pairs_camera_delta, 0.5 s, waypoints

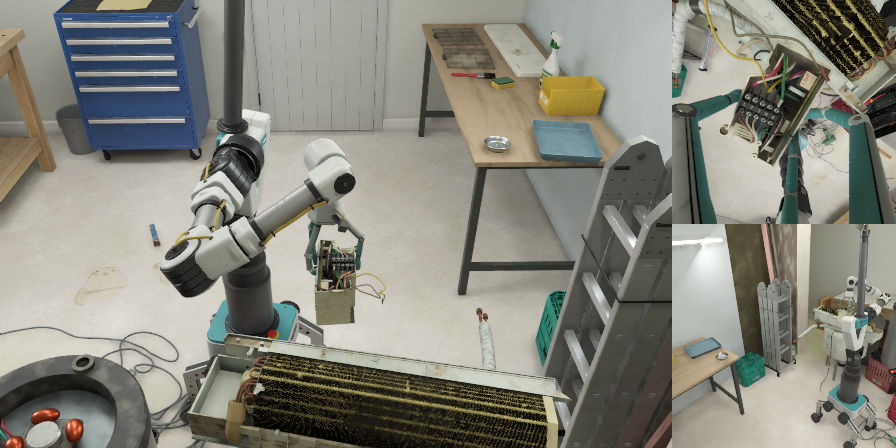R -21 100 1436, 0 81 59, -100 -2 3, 78, tips 0 -71 198, 22 27 197, -13 27 197. Base. Camera 1210, 0 -81 -59

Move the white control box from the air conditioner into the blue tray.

position x=+0 y=-2 z=+0 rotation rx=-0.1 ry=+0.1 rz=-0.1 grip=-15 thumb thumb_x=+0 thumb_y=+37 thumb_z=-1 index index_x=-9 index_y=-19 index_z=-4 middle middle_x=+9 middle_y=-25 middle_z=-6 | base forward=+86 left=+118 turn_left=+7.5
